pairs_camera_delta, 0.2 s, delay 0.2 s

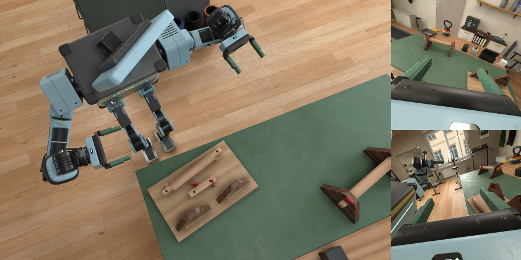R -265 48 1090, 93 -33 18, 37 87 -31, 110. L 209 -259 1145, 60 80 -6, -79 57 -25, 110. Base. Camera 1331, -4 -40 -91

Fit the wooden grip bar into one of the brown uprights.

R: position x=+0 y=+0 z=+0 | L: position x=+0 y=+0 z=+0 rotation rx=-0.1 ry=+0.0 rz=+0.0 | base forward=+23 left=+65 turn_left=+2.1
